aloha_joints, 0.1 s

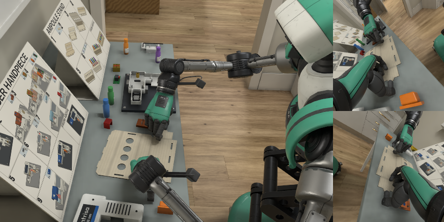R joints 70 27 -53 98 78 -75 -34, 524 22 -2, -1 5 -100, 4 100 5, 19, tips 17 22 108, 17 69 107, 6 44 74, -10 40 66, -22 39 60. L joints 36 62 -16 113 93 -73 -45, 494 231 -1, 2 -5 -100, -31 95 -5, 21, tips 16 -21 108, 17 -70 107, 6 -44 75, -10 -40 67, -21 -39 60. Torso joints 90. Base. Camera 346 774 723, 17 -76 -63, -96 -27 6
[0.636, 1.085, -0.277, 1.979, 1.629, -1.268, -0.784, 0.22, 0.016, -0.021, 0.108, 0.017, -0.070, 0.107, 0.006, -0.044, 0.075, -0.010, -0.040, 0.067, -0.021, -0.039, 0.060, 1.230, 0.470, -0.919, 1.710, 1.362, -1.306, -0.586, 0.20, 0.017, 0.022, 0.108, 0.017, 0.069, 0.107, 0.006, 0.044, 0.074, -0.010, 0.040, 0.066, -0.022, 0.039, 0.060, 0.090, 0.000, 0.000, 0.000]

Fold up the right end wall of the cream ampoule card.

[0.720, 1.069, -0.344, 1.994, 1.558, -1.329, -0.708, 0.06, 0.018, -0.026, 0.106, 0.017, -0.070, 0.108, 0.006, -0.044, 0.075, -0.010, -0.040, 0.067, -0.021, -0.039, 0.060, 1.278, 0.438, -0.956, 1.698, 1.326, -1.359, -0.532, 0.17, 0.018, 0.025, 0.107, 0.017, 0.069, 0.108, 0.006, 0.044, 0.074, -0.010, 0.040, 0.066, -0.022, 0.039, 0.060, 0.090, 0.000, 0.000, 0.000]
